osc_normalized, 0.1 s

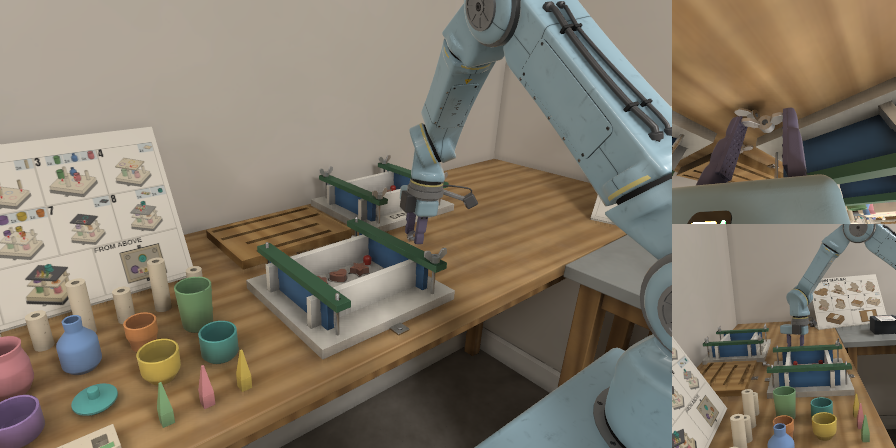R 581 -116 851, 4 7 -100, -93 38 -1, 41. Camera -42 525 1251, 75 -53 -39, -58 -82 -1

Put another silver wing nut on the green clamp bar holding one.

[0.025, 0.046, 0.038, -0.177, 0.045, 0.118, 0.14]
